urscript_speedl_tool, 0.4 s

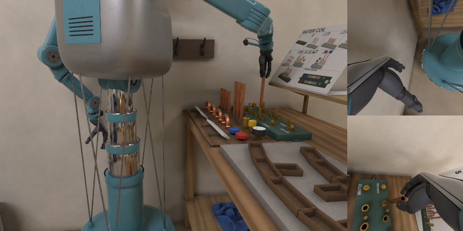R 452 106 1235, -8 99 -12, 62 15 77, 22, tips 15 27 124, 21 63 124, 4 65 125. L -395 456 1167, -27 85 -44, -44 -52 -73, 96, tips 15 12 123, 21 -106 124, 4 -106 125. Base. Camera 1078, 0 25 97, 100 0 0

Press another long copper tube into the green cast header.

speedl(in_tool([0.057, -0.169, -0.042, 0.01, 0.00, 0.07]), a=5) # right
rq_move(194) # right
set_thumb([0.000, 0.000, 0.000]) # right
set_index([0.000, 0.003, 0.002]) # right
set_middle([0.000, 0.001, 0.002]) # right
speedl(in_tool([0.000, 0.000, 0.000, 0.00, 0.00, 0.00]), a=5) # left
rq_move(0) # left
set_thumb([0.000, 0.000, 0.000]) # left
set_index([0.000, 0.000, 0.000]) # left
set_middle([0.000, 0.000, 0.000]) # left
set_base([0.000, 0.000, 0.000])
